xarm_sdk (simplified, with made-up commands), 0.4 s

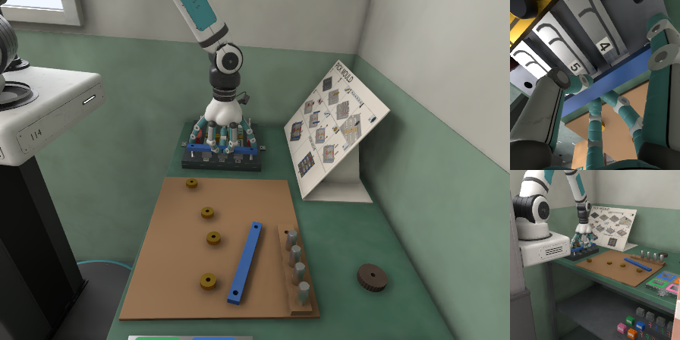R 475 224 65, -1 1 -100, 12 -99 -1, 19, tips 0 -18 146, 89 -29 145, 10 14 145, -10 14 145, -90 -29 145. Base. Camera 601 -517 502, -3 83 -56, 99 9 8
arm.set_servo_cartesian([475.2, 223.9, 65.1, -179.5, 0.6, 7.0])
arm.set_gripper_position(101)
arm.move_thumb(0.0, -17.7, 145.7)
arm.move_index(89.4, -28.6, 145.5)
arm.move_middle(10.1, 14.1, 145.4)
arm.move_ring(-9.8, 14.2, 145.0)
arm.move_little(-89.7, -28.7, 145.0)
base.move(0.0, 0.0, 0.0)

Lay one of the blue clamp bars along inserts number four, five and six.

arm.set_servo_cartesian([475.3, 222.8, 56.4, -179.5, 0.6, 7.0])
arm.set_gripper_position(21)
arm.move_thumb(0.0, 3.9, 131.4)
arm.move_index(89.7, -28.7, 145.0)
arm.move_middle(4.8, -4.5, 134.9)
arm.move_ring(-4.7, -3.5, 134.9)
arm.move_little(-89.3, -28.5, 145.2)
base.move(-0.2, 0.0, 0.0)
